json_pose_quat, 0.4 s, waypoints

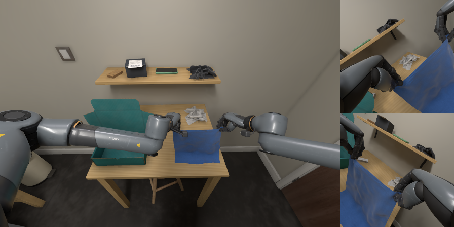R 548 -249 983, 14 26 -96, 93 31 22, 0, tips 16 46 120, 24 54 124, 6 54 124, -13 49 121. L 550 -35 983, 17 -19 -97, -95 23 -21, 0, tips 13 -51 121, 23 -44 122, 6 -57 129, -13 -47 121. Base. Head 0 42. Camera 134 0 1461, 74 0 -67, 0 -100 0
{"right": {"position": [0.548, -0.249, 0.983], "rotation": [0.019, -0.568, -0.810, -0.147], "gripper": 0.000, "thumb": [0.016, 0.046, 0.120], "index": [0.024, 0.054, 0.124], "middle": [0.006, 0.054, 0.124], "ring": [-0.013, 0.049, 0.121]}, "left": {"position": [0.550, -0.035, 0.983], "rotation": [0.010, -0.607, 0.784, -0.127], "gripper": 0.000, "thumb": [0.013, -0.051, 0.121], "index": [0.023, -0.044, 0.122], "middle": [0.006, -0.057, 0.129], "ring": [-0.013, -0.047, 0.121]}, "base": [0.000, 0.000, 0.000], "head": [0.000, 0.734]}

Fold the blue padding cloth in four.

{"right": {"position": [0.575, -0.248, 0.963], "rotation": [0.018, -0.568, -0.810, -0.147], "thumb": [0.020, 0.063, 0.112], "index": [0.023, 0.039, 0.117], "middle": [0.006, 0.046, 0.120], "ring": [-0.013, 0.050, 0.121]}, "left": {"position": [0.577, -0.034, 0.963], "rotation": [0.011, -0.607, 0.784, -0.128], "thumb": [0.020, -0.072, 0.110], "index": [0.022, -0.034, 0.117], "middle": [0.006, -0.038, 0.119], "ring": [-0.013, -0.048, 0.121]}, "head": [-0.002, 0.733]}
